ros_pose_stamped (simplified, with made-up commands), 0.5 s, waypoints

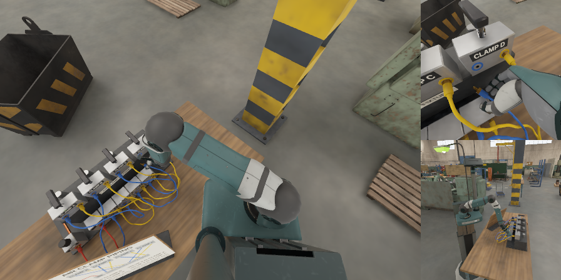R 263 544 951, -39 58 -71, 89 7 -44, 28, tips 15 25 124, 21 68 125, 4 69 125. Base. Head 3 63. Camera 2 176 1812, 45 2 -89, 5 -100 0
pose: {position: {x: 0.2630, y: 0.5444, z: 0.9508}, orientation: {x: -0.681, y: -0.627, z: -0.054, w: 0.374}}
gripper: {position: 0.0279}
thumb: {thumb_x: 0.0151, thumb_y: 0.0254, thumb_z: 0.1243}
index: {index_x: 0.0213, index_y: 0.0679, index_z: 0.1254}
middle: {middle_x: 0.0040, middle_y: 0.0687, middle_z: 0.1253}
base: {forward: 0.0000, left: 0.0000, turn_left: 0.000}
head: {pan: 0.050, tilt: 1.100}

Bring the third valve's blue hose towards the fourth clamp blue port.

pose: {position: {x: 0.2909, y: 0.5341, z: 0.9356}, orientation: {x: -0.697, y: -0.632, z: -0.022, w: 0.339}}
thumb: {thumb_x: 0.0152, thumb_y: 0.0254, thumb_z: 0.1244}
index: {index_x: 0.0213, index_y: 0.0674, index_z: 0.1253}
middle: {middle_x: 0.0034, middle_y: 0.0691, middle_z: 0.1252}
base: {forward: -0.0008, left: 0.0000, turn_left: 0.006}
